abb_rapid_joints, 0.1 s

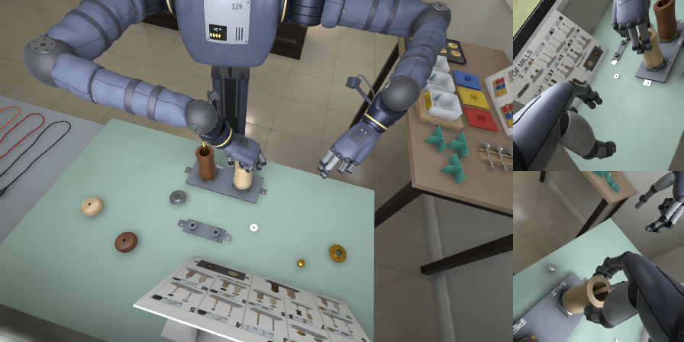R joints 85 23 -99 102 92 -44 -15, 438 62 127, 0 -1 -100, 0 100 -1, 44, tips 15 17 124, 24 75 125, 6 76 125, -10 43 56, -22 41 51. L joints 100 79 -105 114 102 -49 -21, 472 298 193, 0 0 -100, -64 77 0, 66, tips 15 -6 124, 24 -87 125, 7 -87 126, -10 -40 66, -21 -39 60. Torso joints 770. Base. Camera 847 41 711, -55 8 -83, 1 100 9
T_ROB_R: MoveAbsJ [84.8,23.3,-99.2,102.0,91.9,-44.3,-14.5], vmax, fine, tool0;
T_ROB_R: g_MoveTo 43.8;
T_ROB_R: Set_thumb [15.0,17.1,124.1];
T_ROB_R: Set_index [24.4,75.4,125.1];
T_ROB_R: Set_middle [6.0,76.3,125.1];
T_ROB_R: Set_ring [-10.0,43.0,55.8];
T_ROB_R: Set_little [-21.8,41.4,51.1];
T_ROB_L: MoveAbsJ [100.1,79.1,-105.4,113.7,102.0,-49.1,-21.2], vmax, fine, tool0;
T_ROB_L: g_MoveTo 65.6;
T_ROB_L: Set_thumb [15.2,-6.2,124.4];
T_ROB_L: Set_index [23.6,-86.6,125.2];
T_ROB_L: Set_middle [6.6,-86.9,125.7];
T_ROB_L: Set_ring [-9.8,-40.1,65.7];
T_ROB_L: Set_little [-21.1,-39.0,59.7];
Set_torso [769.9];
Set_base [0.0,0.0,0.0];

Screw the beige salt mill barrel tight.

T_ROB_R: MoveAbsJ [88.1,23.9,-103.6,108.5,72.6,-41.6,18.6], vmax, fine, tool0;
T_ROB_R: g_MoveTo 28.8;
T_ROB_R: Set_thumb [16.8,37.0,120.2];
T_ROB_R: Set_index [23.1,64.5,123.2];
T_ROB_R: Set_middle [5.6,65.2,122.2];
T_ROB_R: Set_ring [-10.3,42.6,55.8];
T_ROB_R: Set_little [-21.4,41.4,51.0];
T_ROB_L: MoveAbsJ [102.4,78.9,-107.9,113.8,102.3,-48.7,-21.3], vmax, fine, tool0;
T_ROB_L: Set_thumb [15.7,-6.1,124.4];
T_ROB_L: Set_index [24.1,-87.2,125.2];
T_ROB_L: Set_middle [6.6,-86.8,125.8];
T_ROB_L: Set_ring [-9.9,-40.2,65.6];
T_ROB_L: Set_little [-21.3,-39.4,59.4];
Set_base [0.1,0.0,0.0];
